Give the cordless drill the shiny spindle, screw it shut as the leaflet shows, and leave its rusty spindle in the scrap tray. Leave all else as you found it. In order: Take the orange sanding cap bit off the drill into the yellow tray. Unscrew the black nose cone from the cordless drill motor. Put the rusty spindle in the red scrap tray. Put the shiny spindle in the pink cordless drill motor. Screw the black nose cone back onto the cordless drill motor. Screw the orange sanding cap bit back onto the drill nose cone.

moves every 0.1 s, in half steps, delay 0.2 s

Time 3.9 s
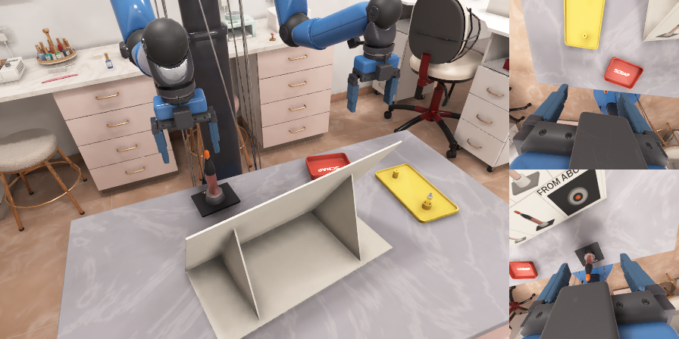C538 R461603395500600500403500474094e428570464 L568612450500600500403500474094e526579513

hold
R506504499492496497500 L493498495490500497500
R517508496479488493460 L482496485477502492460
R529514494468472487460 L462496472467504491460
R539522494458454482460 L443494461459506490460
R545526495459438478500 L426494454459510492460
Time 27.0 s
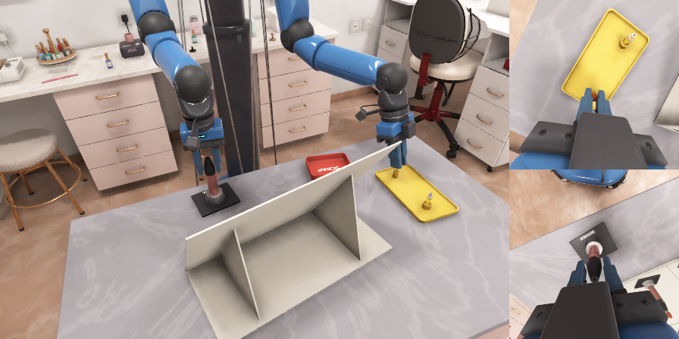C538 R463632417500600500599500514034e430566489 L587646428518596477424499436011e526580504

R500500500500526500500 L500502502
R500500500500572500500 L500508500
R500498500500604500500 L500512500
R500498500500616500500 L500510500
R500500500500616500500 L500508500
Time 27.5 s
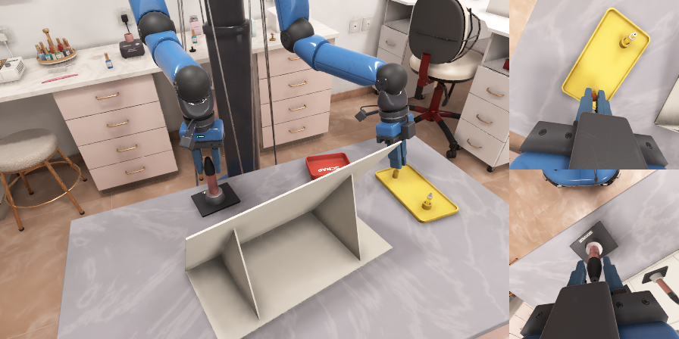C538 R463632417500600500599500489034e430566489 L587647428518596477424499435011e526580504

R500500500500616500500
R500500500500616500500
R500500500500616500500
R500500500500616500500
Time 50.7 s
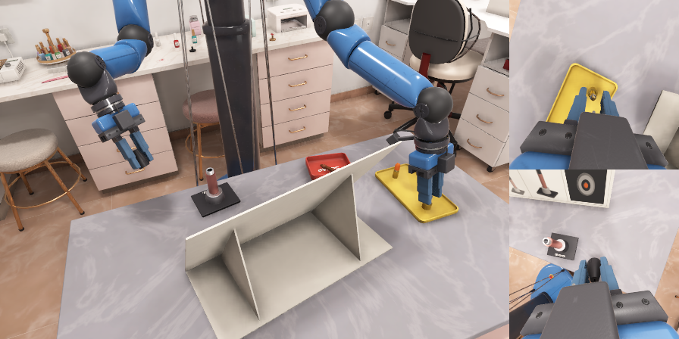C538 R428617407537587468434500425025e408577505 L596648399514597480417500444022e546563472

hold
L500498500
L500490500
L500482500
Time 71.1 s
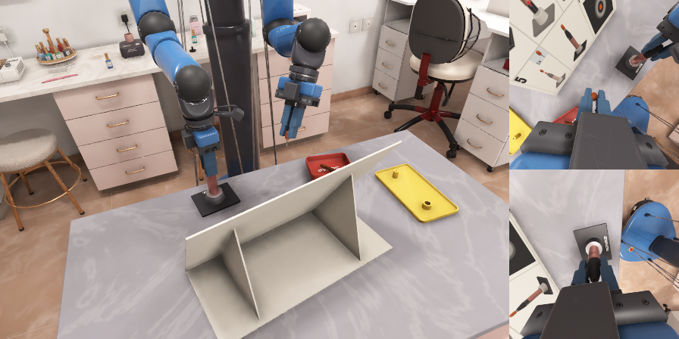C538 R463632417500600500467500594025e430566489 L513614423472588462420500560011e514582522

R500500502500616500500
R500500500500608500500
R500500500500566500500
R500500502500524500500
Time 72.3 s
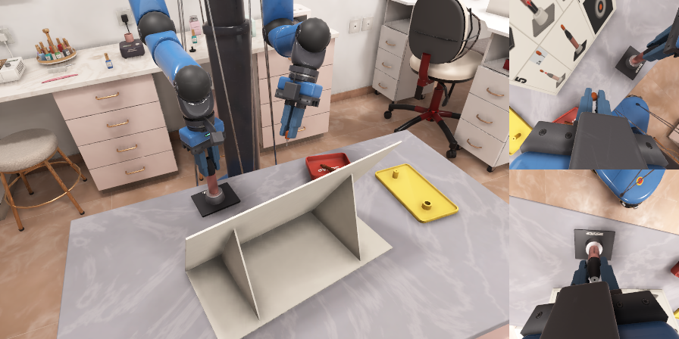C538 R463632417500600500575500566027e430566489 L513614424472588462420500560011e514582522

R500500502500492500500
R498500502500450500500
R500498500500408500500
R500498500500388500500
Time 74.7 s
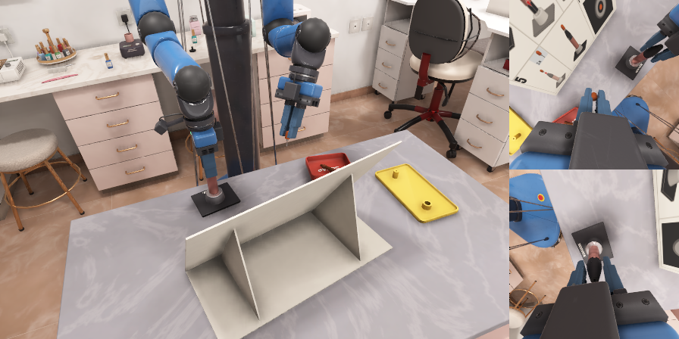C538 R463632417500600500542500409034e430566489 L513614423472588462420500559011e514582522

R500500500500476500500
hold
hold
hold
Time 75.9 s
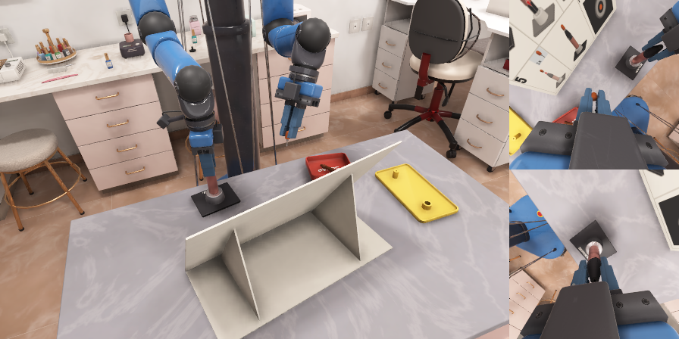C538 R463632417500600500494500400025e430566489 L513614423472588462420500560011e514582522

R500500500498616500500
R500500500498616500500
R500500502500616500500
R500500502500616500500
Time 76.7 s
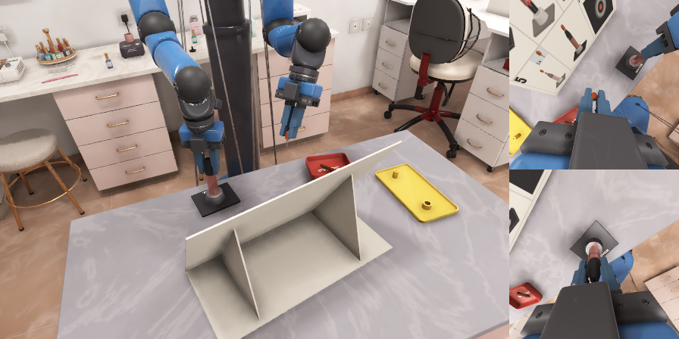C538 R463633417500600500403500525025e430566489 L513614423472588462420500560011e514582522

R500500500500614500500
R500500500500616500500
R500500502500616500500
R500500500500616500500
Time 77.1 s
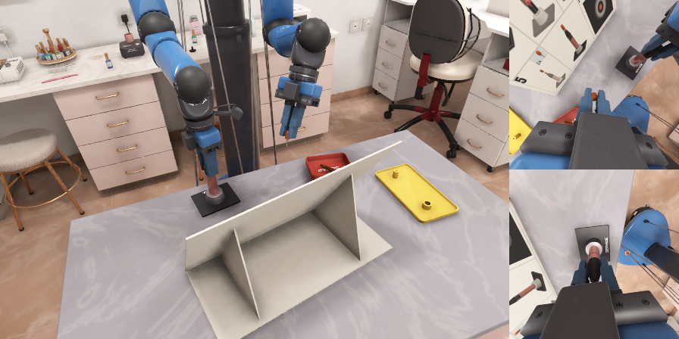C538 R463633417500600500457500590025e430566489 L513614423472588462420500560011e514582522

R500500500500616500500
R500500500500616500500
R500500500500608500500
R500500500500568500500
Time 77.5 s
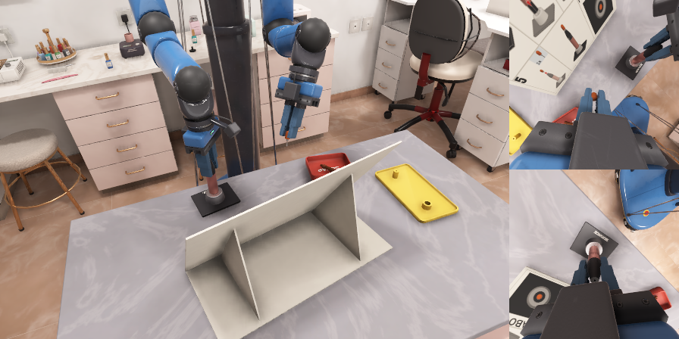C538 R463633417500600500542500591025e430566489 L513614423472588462420500560011e514582522

R500500500500524500500
hold
hold
R500500500500500500514
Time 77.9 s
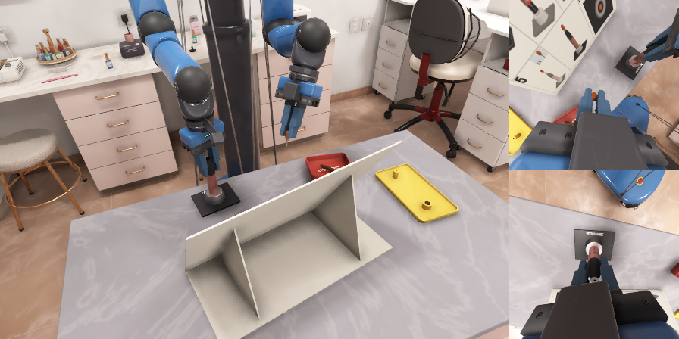C538 R463633417500600500575500566025e430566489 L513614423472588462420500560011e514582522

R500500500500500500509
hold
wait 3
R500498502500492500500
R500498502500452500500
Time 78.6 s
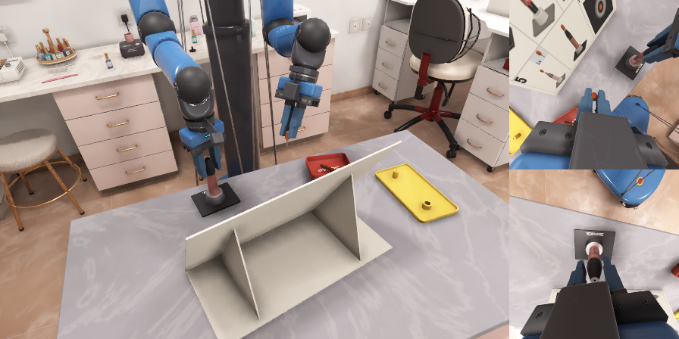C538 R463633417500600500575500566034e430566489 L513614423472588462420500559011e514582522

R500500500500410500500
R500500500500392500500
R500500500500388500500
R500500500500388500500
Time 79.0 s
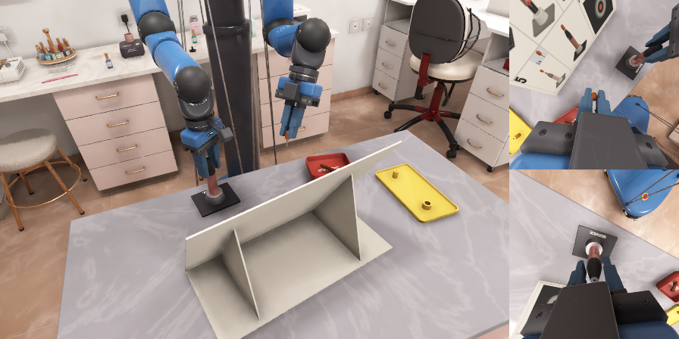C538 R463633417500600500547500588034e430566489 L513614423472588462420500560011e514582522

R500498500500388500500
R500498500500388500500
R500500502500388500500
R500500502500388500500
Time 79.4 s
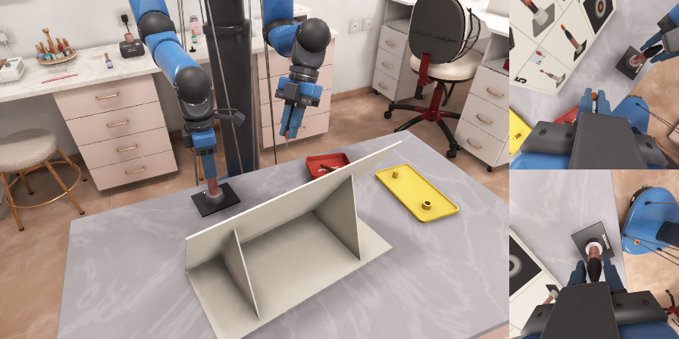C538 R463633417500600500465500594034e430566489 L513614423472588462420500560011e514582522

R500500500500388500500
R500500500500388500500
R500498500500388502500
R500498500500388502500
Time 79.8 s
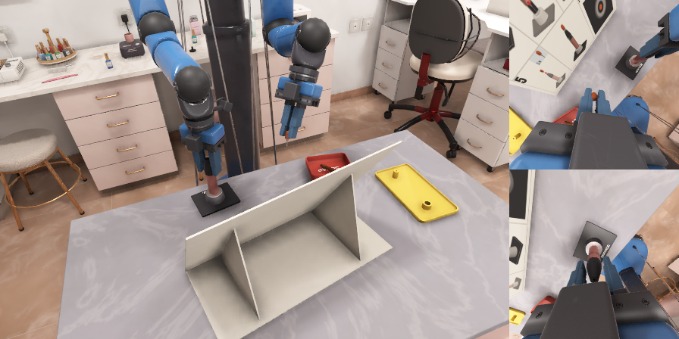C538 R463633417500600500407500536034e430566489 L513614423472588462420500560011e514582522

R500500500500388500500
R498500500500388500500
R498500500500386500500
R500500500500386500500
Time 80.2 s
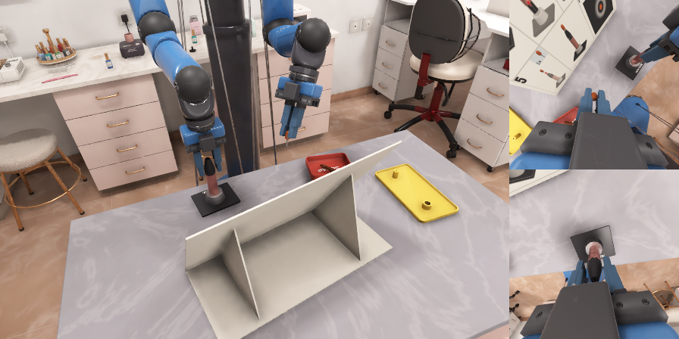C538 R463633417500600500411500454034e430566489 L513614423472588462420500559011e514582522

R500500500500388500500
R500498502500388502500
R500498502500388502500
R502500500500388500500
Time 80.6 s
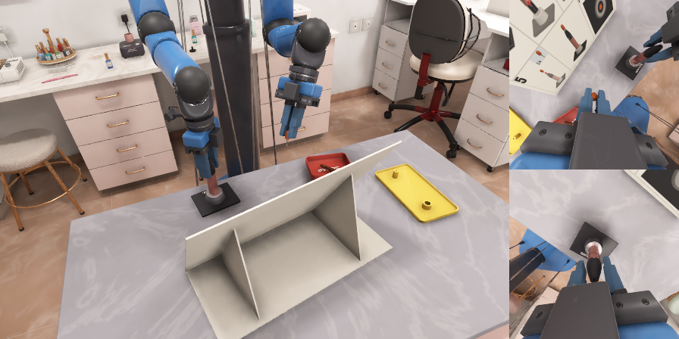C538 R463633417500600500477500403034e430566489 L513614423472588462420500559011e514582522

R500500500500388500500
R500500500500388500500
R500500500500396500495
R500498500500436500500
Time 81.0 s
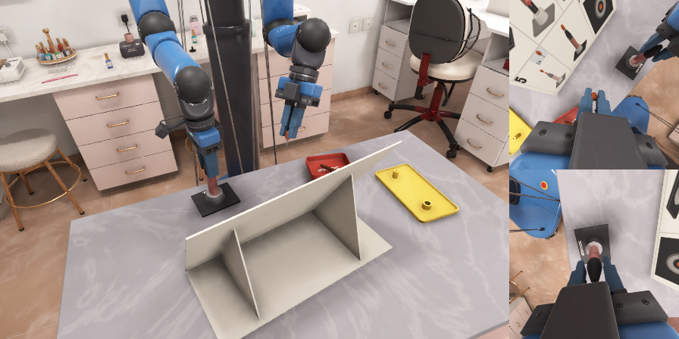C538 R463633417500600500558500419034e430566489 L513614423472588462420500559011e514582522

R500498500500478500500
R500500500500496500500
hold
hold
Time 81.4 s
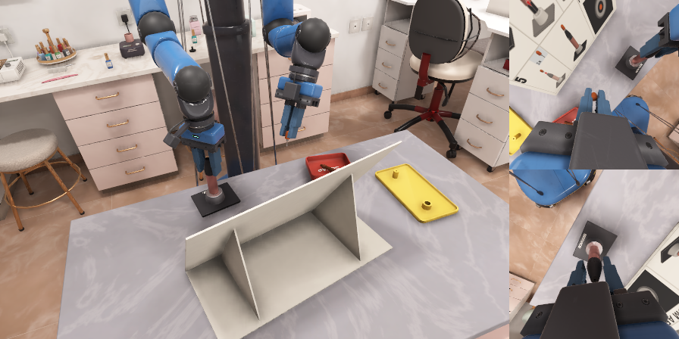C538 R463633417500600500590500456034e430566489 L513614423472588462420500559011e514582522

hold
hold
R500500502500500500495
R500500502500500500495
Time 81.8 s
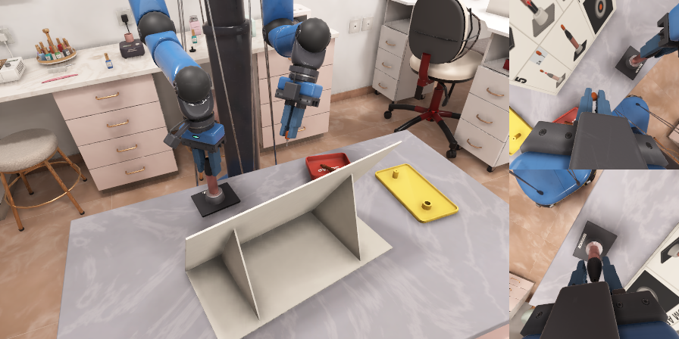C538 R463633417500600500590500457029e430566489 L513614423472588462420500560011e514582522

R500500500500500500495
hold
R500500502500508500495
R500500502500548500500
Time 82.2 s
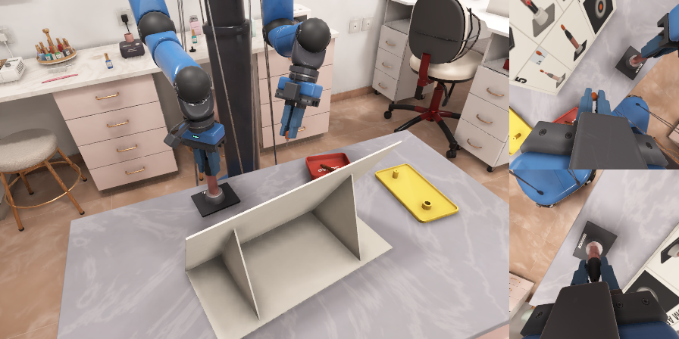C538 R463633417500600500590500457025e430566489 L513614423472588462420500559011e514582522

R500500500500590500500
R500500500500610500500
R500500502500614500500
R500500500500614500500
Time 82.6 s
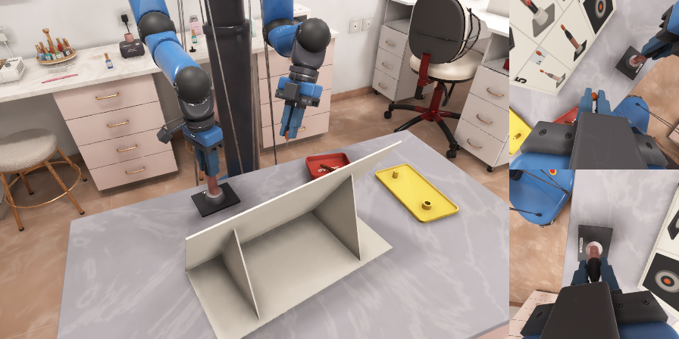C538 R463633417500600500570500428025e430566489 L513614423472588462420500560011e514582522

R500500500500614500500
R500500500500614500500
R500500500500614500500
R500500500500614500500
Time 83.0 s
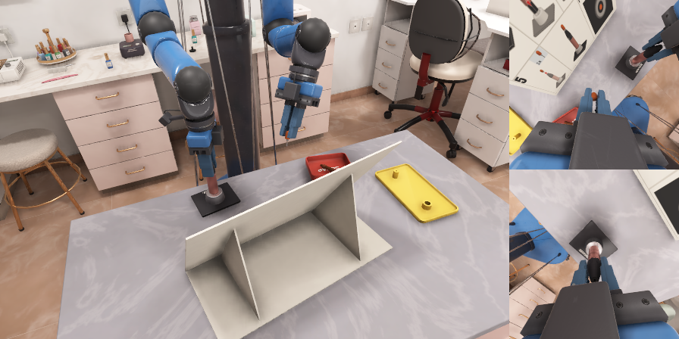C538 R463633417500600500480500402025e430566489 L513614423472588462420500560011e514582522

R500500500500614500500
R500500500500614500500
R500500500498614500500
R500500500498614500500
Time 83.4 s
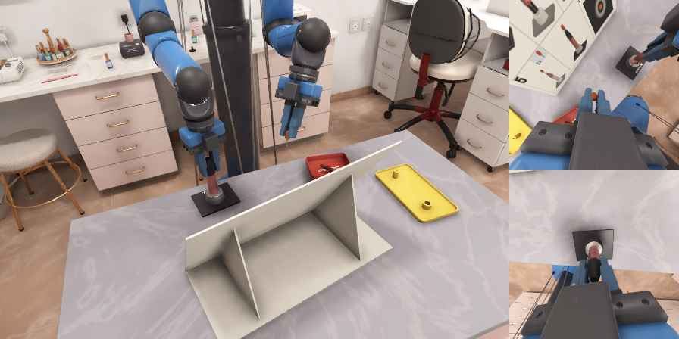C538 R463633417500600500412500452025e430566489 L513614423472588462420500560011e514582522

R500500500500614500500
R500500500500614500500
R500500500500614500500
R500500500500614500500
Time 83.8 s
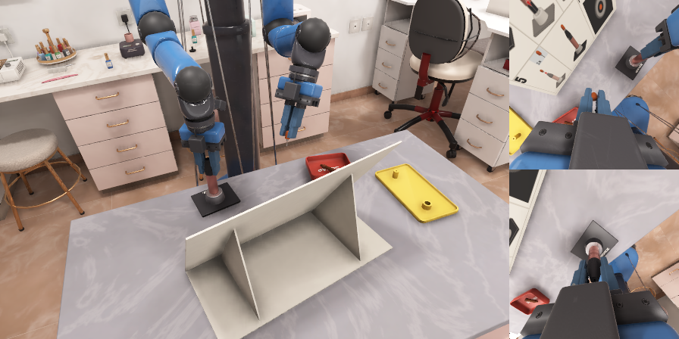C538 R463633417500600500406500535025e430566489 L513614424472588462420500559011e514582522

R498500500500606500500
R500498500500566500500
R500498502498526500500
hold
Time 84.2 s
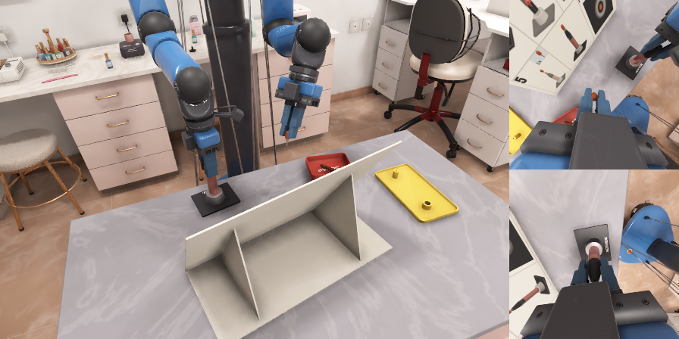C538 R463633417500600500459500591026e430566489 L513614423472588462420500559011e514582522

R500498500500502500500
hold
hold
hold
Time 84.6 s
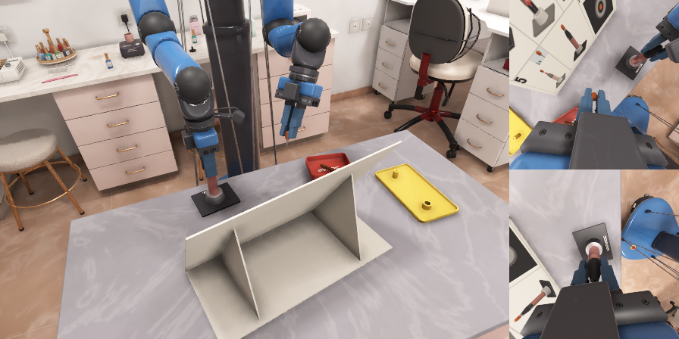C538 R463633417500600500463500593025e430566489 L513614423472588462420500559011e514582522

hold
hold
hold
R498496502
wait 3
R500496502500524500500
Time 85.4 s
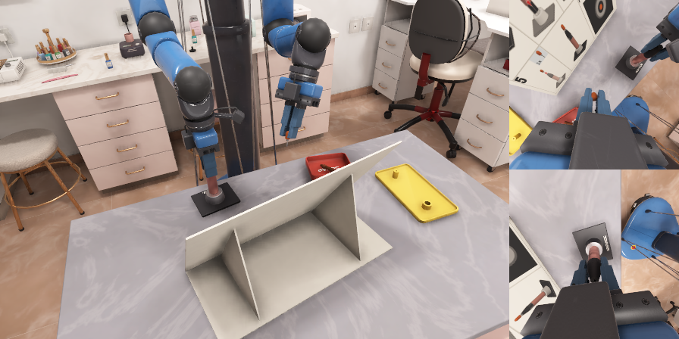C538 R463633417500600500463500593025e430566489 L513615423472588462420500559011e514582522

R500496500500546500500
R500498500500534500500
R500498500500514500500
hold
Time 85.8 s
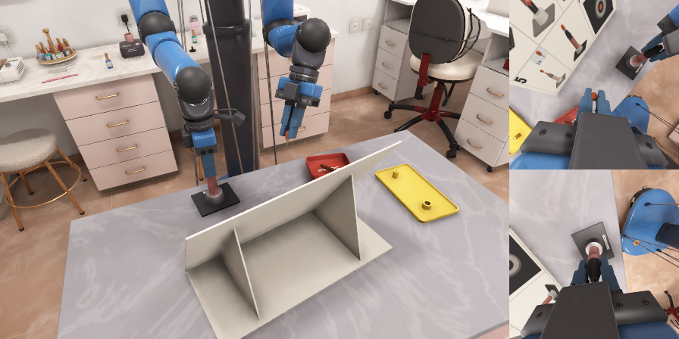C538 R463633417500600500474500597026e430566489 L513614423472588462420500560011e514582522

hold
R500498500500500500519
hold
hold
hold
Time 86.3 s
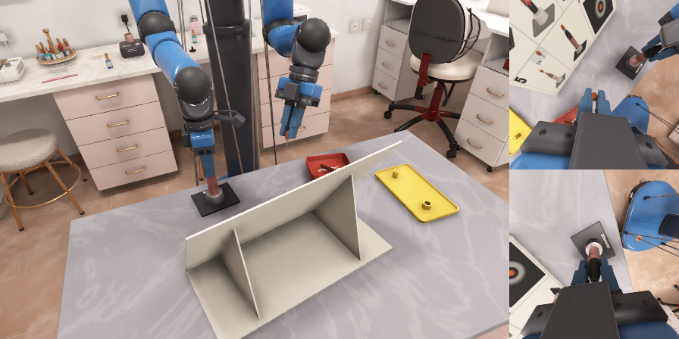C538 R463633417500600500484500599025e430566489 L513614423472588462420500560011e514582522

hold
hold
R500498502
R500484502
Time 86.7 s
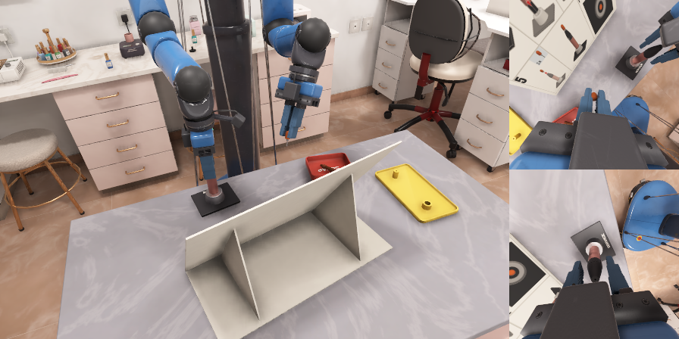C538 R463633417500600500485500599044e430566489 L513614423472588462420500559011e514582522

R500468502
R500452500500498500500
R496444499500490502500 L498498500
R479452495497460508500 L486494498500498500500
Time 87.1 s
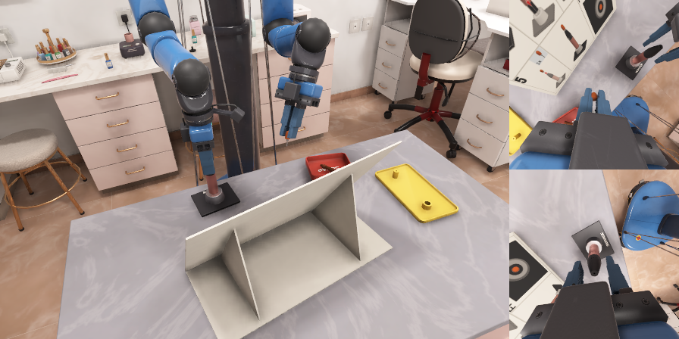C538 R463628417500600500484500599044e430566490 L513614423472588462420500560011e514582522

R459470490494426515500 L468492495500494500500
R444480483491408519500 L443490491502490498500
R434484480487402518500 L423488488505488497500
R428488479481400515500 L403486485507490495500
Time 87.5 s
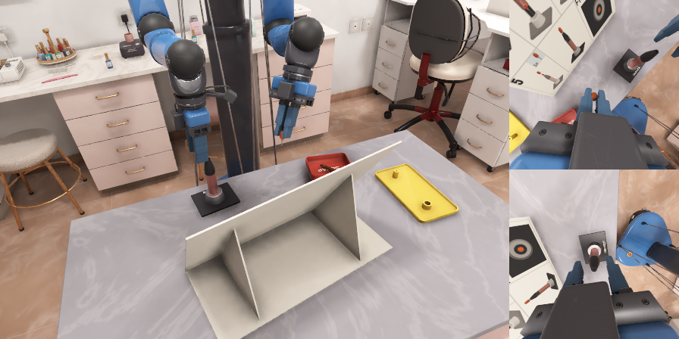C538 R457619416493600495448501585044e429567491 L508613423473588461418500557011e514582522

R428490479478400513500 L391486485509492495500
R435492478478400509500 L391486485511492496500
R442494481477402505500 L395488486511494496500
R452494485478406501500 L409494488511494496500
